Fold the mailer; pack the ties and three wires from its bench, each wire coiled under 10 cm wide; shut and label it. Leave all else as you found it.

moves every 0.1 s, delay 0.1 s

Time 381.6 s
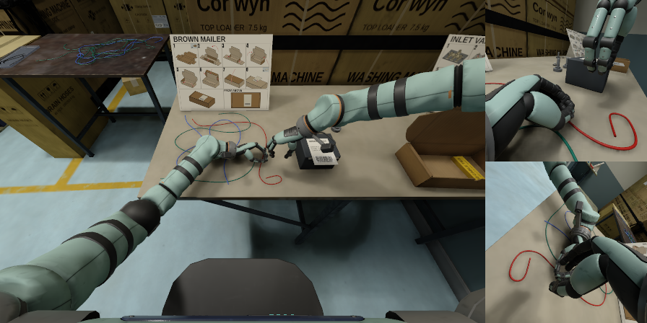C553 R528609340499600500401499517030t512518605i518561605m503561606e595523298 L517627347572555458439521423000t514461600i518451603m504447603e436603285 E500549

Lm499493503
Lm499494502
L500499499500500500500t499504500m499495502
Lm499495502
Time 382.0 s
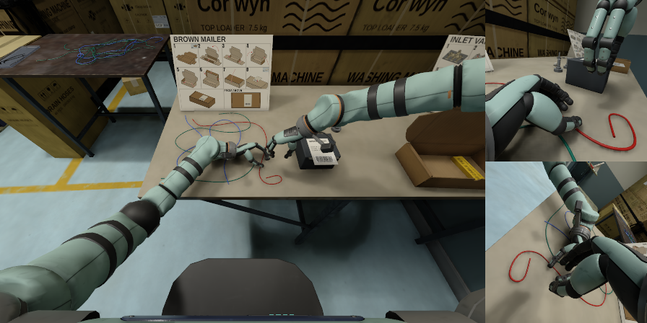C553 R528609340499600500401499517030t512518605i518561605m503561606e595523298 L517627347573555458440521423022t514477604i518442605m504443605e436603285 E500549

Lt498504500
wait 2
L499500499m499499500
Lt498502501m499500500
L499501499m499500499
Lt497502501m500501499
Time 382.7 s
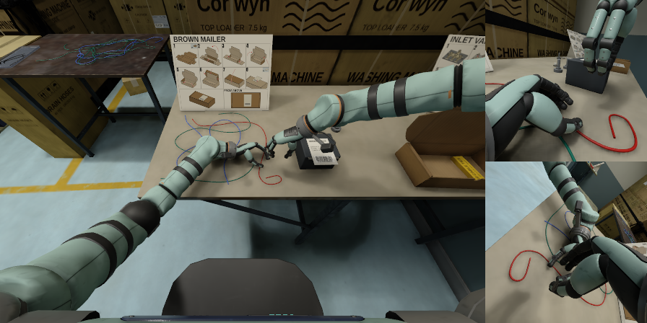C553 R528609340499600500401499517030t512518605i518561605m503561606e595523298 L517627347573554458440521423026t514479604i518442605m503439606e436603285 E500549

Lm500502499
hold
L499500499499499501500t496506500i500497500m500500499
L500496499495495503500
L501492501490493506500t495507500
L499489502490498507500t497507500i500497500m500497500
